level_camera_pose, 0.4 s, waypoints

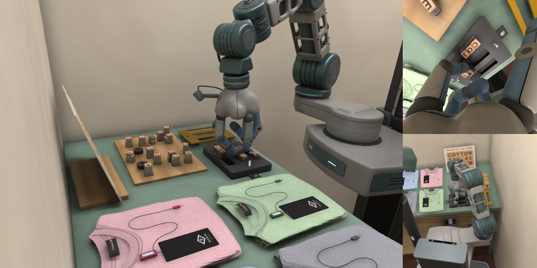R 102 304 671, 12 99 6, 90 -13 41, 13, tips 0 -16 157, 126 0 136, 0 16 156, 23 0 98. Base. Camera 353, 1 37 93, 100 -2 0
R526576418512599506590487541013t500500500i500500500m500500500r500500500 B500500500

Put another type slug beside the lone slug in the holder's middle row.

R525577417506600503591493542000t500502499m500496498
